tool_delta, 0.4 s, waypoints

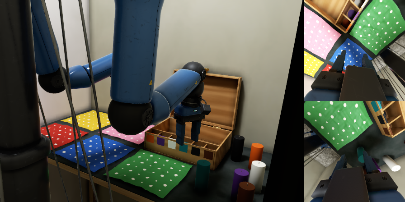R 135 353 799, 0 100 0, 85 0 53, 52. L -56 317 1010, 0 100 0, -5 0 -100, 52. Base. Camera 527, 1 27 96, 100 -4 0

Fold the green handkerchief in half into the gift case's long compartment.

R541490503500500445492 L491577540500499555492 B500500500
